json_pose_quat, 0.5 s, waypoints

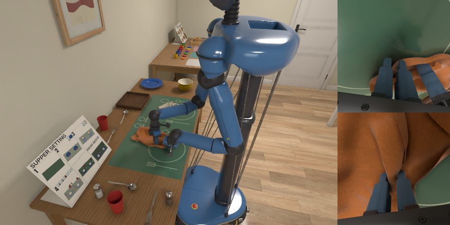R 403 45 774, 0 0 -100, -59 81 0, 15. L 310 91 792, 35 -40 -85, 93 8 35, 11. Base. Camera 53 1017 1719, 21 -80 -56, -97 -25 -1
{"right": {"position": [0.403, 0.045, 0.774], "rotation": [0.000, -0.311, 0.950, -0.002], "gripper": 0.015}, "left": {"position": [0.310, 0.091, 0.792], "rotation": [0.275, 0.680, 0.680, -0.019], "gripper": 0.011}, "base": [0.000, 0.000, 0.000]}

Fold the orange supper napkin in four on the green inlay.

{"right": {"position": [0.402, 0.045, 0.770], "rotation": [0.000, -0.310, 0.951, -0.003], "gripper": 0.007}, "left": {"gripper": 0.006}}
